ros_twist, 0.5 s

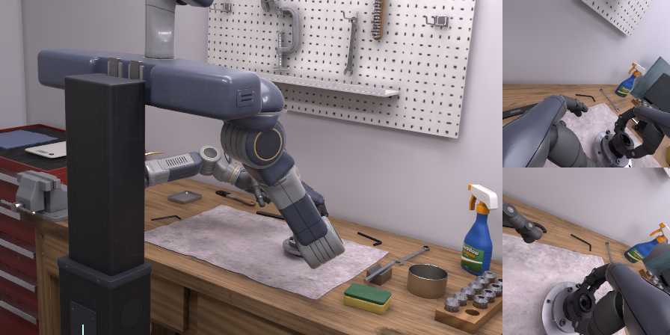R 485 -101 83, 1 0 -100, 85 -53 0, 42, tips 15 18 124, 24 75 125, 6 75 125, -10 43 56, -22 41 51. L 524 20 118, -27 -84 -47, -95 30 0, 93, tips 15 7 124, 24 -101 125, 7 -101 125, -10 -40 66, -22 -39 59. Base. Camera -932 -957 677, 78 57 -26, 60 -80 4

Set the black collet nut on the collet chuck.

right_twist: {linear: {x: 0.001, y: 0.000, z: -0.002}, angular: {x: 0.00, y: 0.00, z: 0.00}}
right_gripper: {position: 0.052}
right_thumb: {thumb_x: -0.005, thumb_y: -0.067, thumb_z: 0.014}
right_index: {index_x: 0.004, index_y: 0.039, index_z: 0.006}
right_middle: {middle_x: 0.000, middle_y: 0.036, middle_z: 0.007}
right_ring: {ring_x: 0.000, ring_y: 0.000, ring_z: 0.000}
right_little: {little_x: 0.000, little_y: 0.000, little_z: 0.000}
left_twist: {linear: {x: 0.000, y: 0.000, z: 0.000}, angular: {x: 0.00, y: 0.00, z: 0.00}}
left_gripper: {position: 0.093}
left_thumb: {thumb_x: 0.000, thumb_y: 0.000, thumb_z: 0.000}
left_index: {index_x: 0.000, index_y: 0.000, index_z: 0.000}
left_middle: {middle_x: 0.000, middle_y: 0.000, middle_z: 0.000}
left_ring: {ring_x: 0.000, ring_y: 0.000, ring_z: 0.000}
left_little: {little_x: 0.000, little_y: 0.000, little_z: 0.000}
cmd_vel: {linear: {x: 0.000, y: 0.000}, angular: {z: 0.000}}
